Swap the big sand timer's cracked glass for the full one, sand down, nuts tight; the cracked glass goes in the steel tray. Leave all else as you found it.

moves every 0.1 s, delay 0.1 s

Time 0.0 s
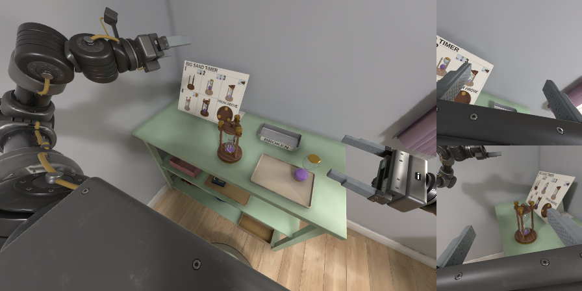C549 R568566303424507565564492576110e638604216 L469533379569507572567458439110e370562324

hold
R500497500 L500497500
R500490500e500491500 L500490500e500491500
R500482500e500482500 L500482500e500482500
R500475499e501476500 L500475499e500476501
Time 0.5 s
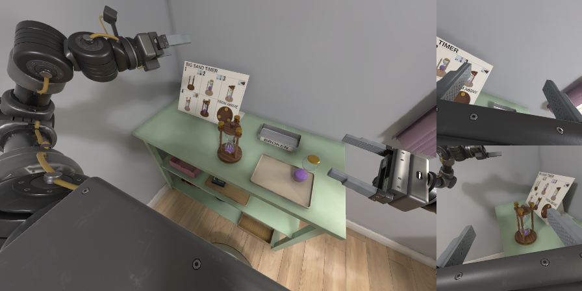C549 R568566303424507565564492576110e638605217 L469532379569507572567457439110e370563324

R500475499e501476502 L500475499e501476502
R500475500e501476502 L500475500e501476502
R500479500e500479500 L500479500e500478500
R500485500e498483497 L500485500e498483497
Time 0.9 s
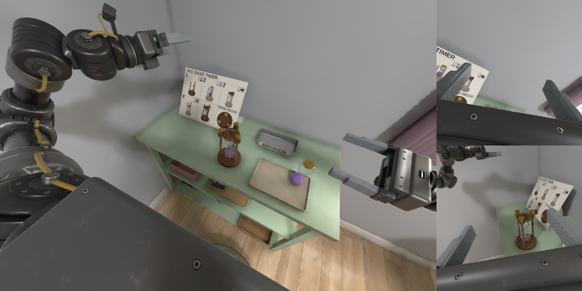C549 R568565303424507565564492576110e639604217 L469531379569507572567458439110e371562325

hold
hold
hold
hold
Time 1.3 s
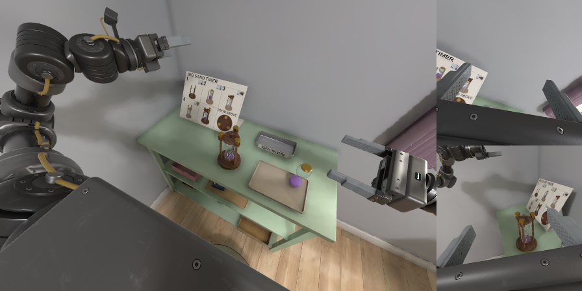C549 R568566303424507565564492576110e638604216 L469532379569507572567458439110e370562324

hold
hold
B500500493
B500500477
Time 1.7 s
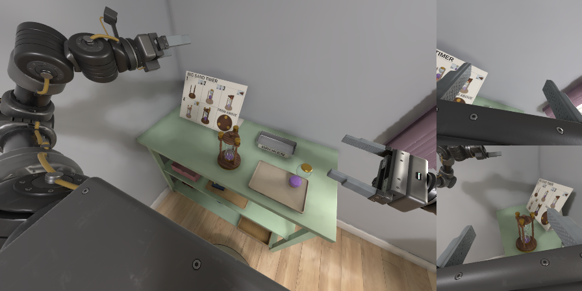C549 R568566303424507565564492576110e638604217 L469532379569507572567457439110e370562324

L502500500 B500500460
L504500500 B500500452
R503500499 B500500458
R501500499 B500500473
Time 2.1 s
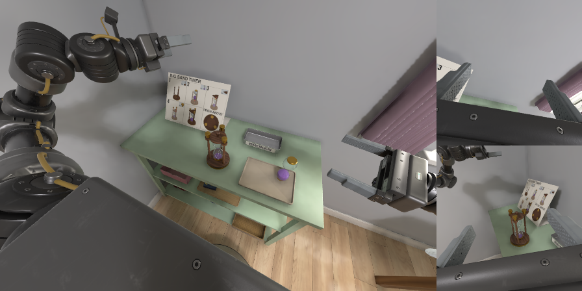C549 R568566303424507565564492576110e638604219 L470532379569507572567457439110e369562323

hold
R496499501 L495500500
hold
R500500500
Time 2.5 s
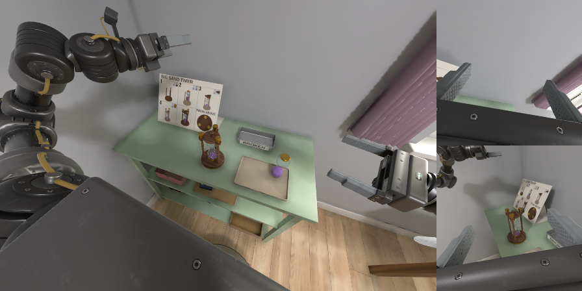C549 R568566303424507565564492576110e638604216 L469532379569507572567457439110e371562325

hold
hold
hold
hold
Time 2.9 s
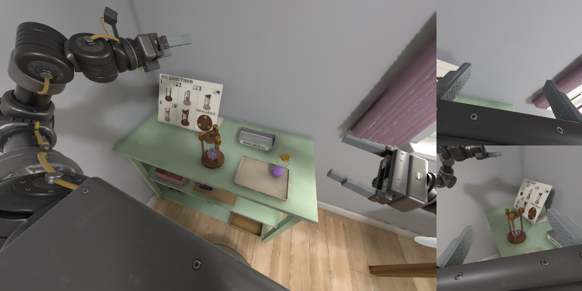C549 R568566303424507565564492576110e638604217 L469532379569507572567458439110e370562324

hold
L502501500500501501500
L506504499500502502500
L509508499500503503500
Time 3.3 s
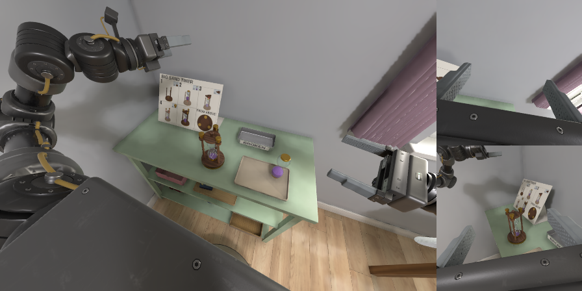C549 R568566303424507565564492576110e638604216 L470533379570508571567458439110e370562324

L512511500500505505500e506502506
L517515499500506507500e506500508
L521517497500508508500e509500510
L525520495501510510500e511502512
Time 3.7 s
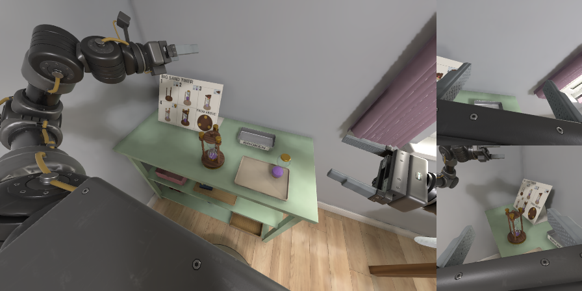C549 R568566303424507565564492576110e638604216 L475538378574513566566463434110e373563327

L529523494502512511500e513501513
L532525492502514512500e517500516
L535527489503516514500e519497518
L537529485504517515500e523497520
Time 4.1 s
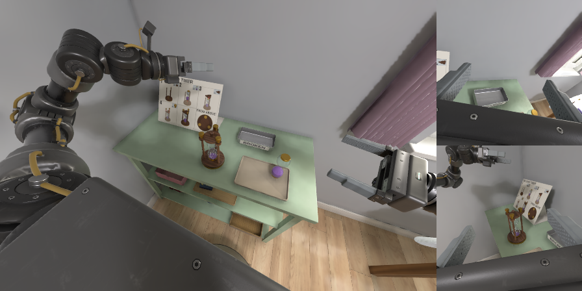C549 R568566303424507565564492576110e638604216 L488547376582524553558475422110e378563333

L538530482505519516500e524493520
L537532479506521517500e526489520
L535532477507522518500e524484519
L532534476508523518500e527484519
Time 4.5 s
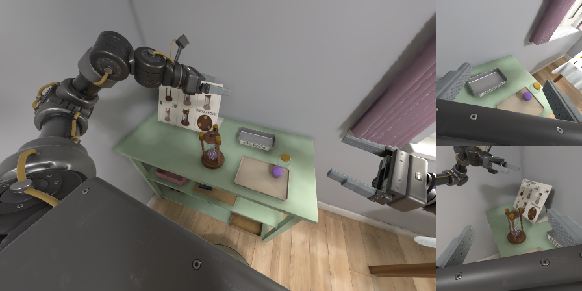C549 R568566303424507565564492576110e638604216 L503560368586541532538493408110e388561341

L528533476509524519500e528480518
Re500499499 L523535475509525519500e529476517
L518534476510525520500e528470515
L510535480510524520500e528469512
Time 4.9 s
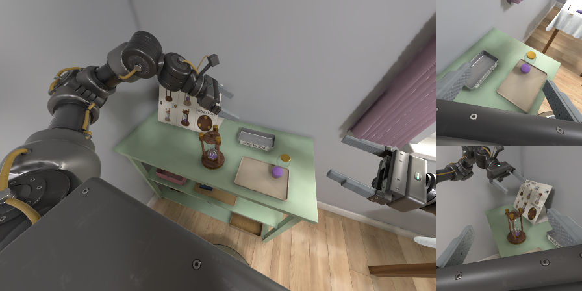C549 R568566303424507565564492576110e638604216 L514575358579560510503511401110e399553348

L503532484510524520500e527465509
L496531488510523520500e527463506
L489529493510522520500e525462503
L483524498509520520500e523463501
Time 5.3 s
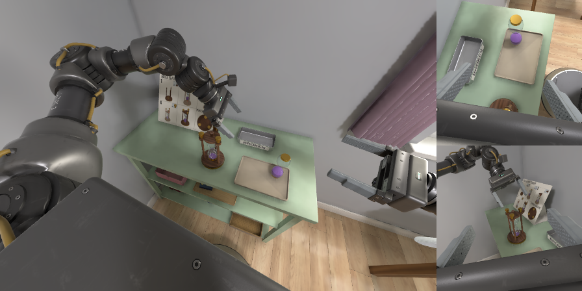C549 R568566303424507565564492576110e638603216 L515588352560580496466521408110e410539352

L478520503508518519500e521463498
L474516507507516518500e519463495
L471512510506514518500e517463493
L468507513506512517500e515465491
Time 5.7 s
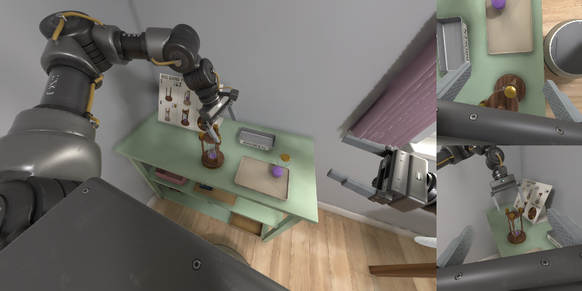C549 R568566303424507565564492576110e638604216 L505596354536593494439518423110e418524352

L468503514505511515500e513467490
L468499514505509514500e511469489
L469496514504507513500e510472489
L472494513503506511500e508476489
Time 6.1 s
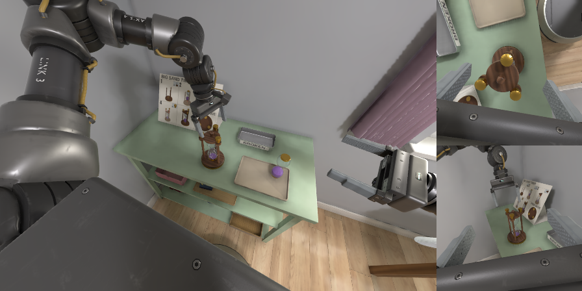C549 R568566303424507565564492576110e638604216 L492597360515599497426509434110e423511348

L476494512502504509500e507480490
L479494510502503508500e505483491
L483494508502502506500e504487493
L487495505501501504500e503490495
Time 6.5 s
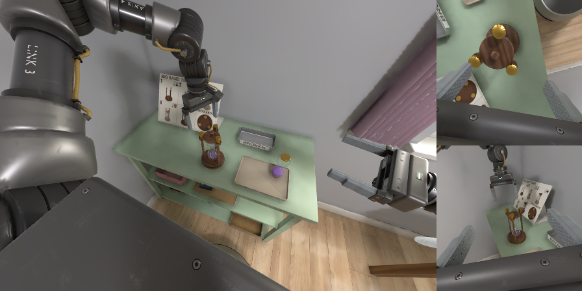C549 R568566303424507565564492576110e638604216 L483594364503600499421502438110e426502344

L492497503501501503500
hold
hold
hold
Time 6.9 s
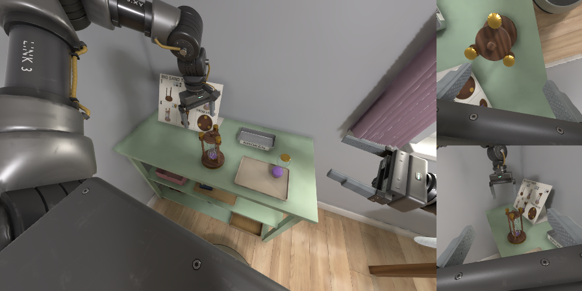C549 R568566303424507565564492576110e638604216 L480593366500600500421500439110e427500342

L500513500500506500460e497514508
L500526500500511500460e496527515
L499533500499514500460e496532517
L499530501500514500460e499525513
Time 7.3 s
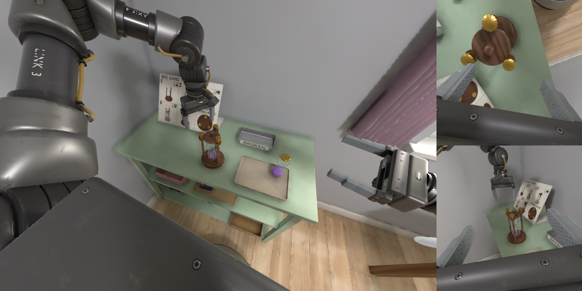C549 R568566303424507565564492576110e638604217 L480600366500600500415500447093e426505345

L500525500500514500460
L501521499500515500471e500517508
L501518499500515499500e498518507
L500515500500514499500e498514505
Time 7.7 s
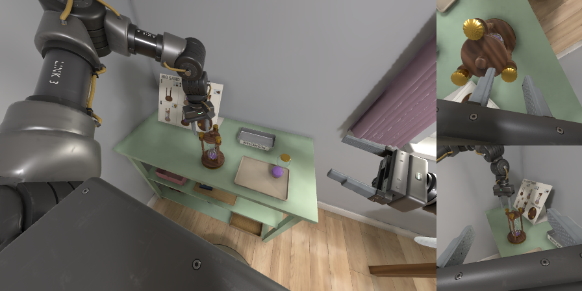C549 R568566303424507565564492576110e638604216 L480610366500600500406500466042e426514350

L499511501500514500500e500508503
L499507500500514500500
L500503499500509500500
hold
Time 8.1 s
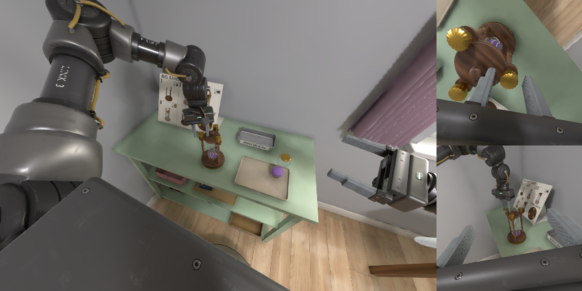C549 R568566303424507565564492576110e638603216 L480614366500600500401500485042e426518351

hold
L500500500500500500460
L500500501500500500460
L500499500500500500460
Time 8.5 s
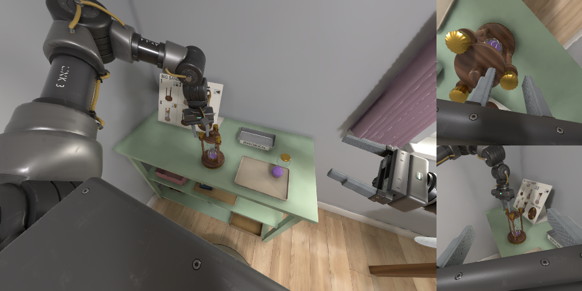C549 R568566303424507565564492576110e638603216 L480614366500600500401500486041e426518351

L500499500500500500466
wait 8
L500499499
L500498499
hold
hold
hold
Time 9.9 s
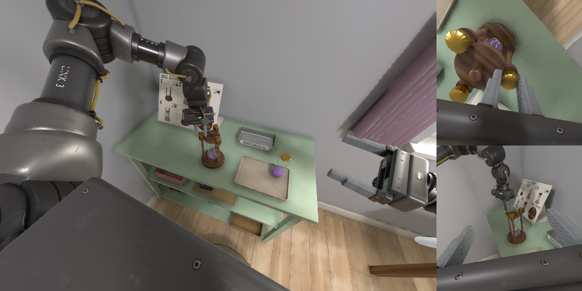C549 R568566303424507565564492576110e638603216 L480614365500600500401500486024e426518351

L500498499500476500500
L500498499500453500500
L500498499500442500500
L500498500500442500500e498503501
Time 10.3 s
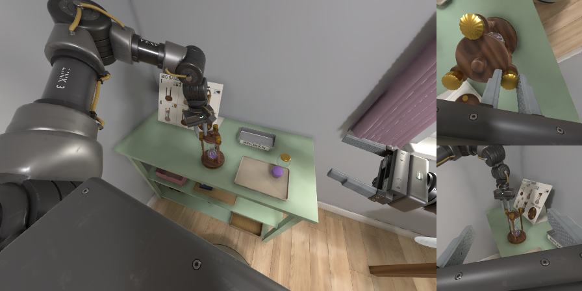C549 R568566303424507565564492576110e638603216 L480614365500600500415500448024e426519351

L500498500500440500500
L500498500500440500500
L500498499500441500500
L500498499500441500500
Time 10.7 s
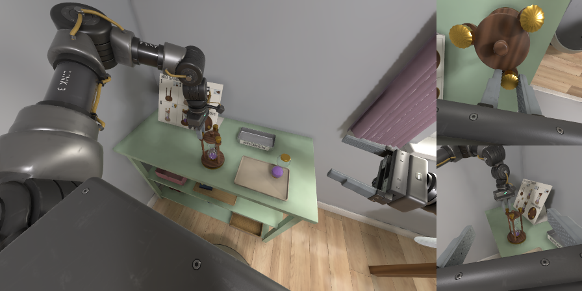C549 R568566303424507565564492576110e638604216 L480614366500600500482500402024e425522352

L500498500500441500500e500503501
L500498500500441500500
L501498499500441500500
L501498499500441500500e502496499
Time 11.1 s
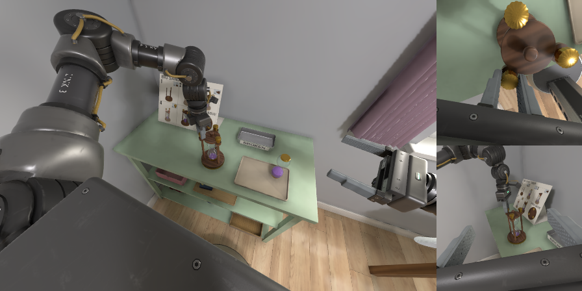C549 R568566303424507565564492576110e638604216 L480614366500600500561500421024e424524353

L500498500500441500500e503493498
L500498500500441500500
L500498500500440500500
L500498500500441500500e500500500
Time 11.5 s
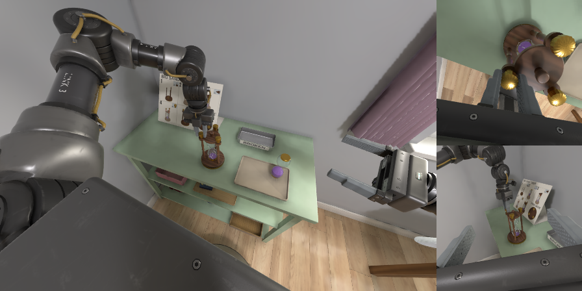C549 R568566303424507565564492576110e638604216 L480614366500600500600500492024e424524353

L500498500500441500500e502492498
L501498499500441500500
L501498499500441500500
L500498500500441499500e498504501
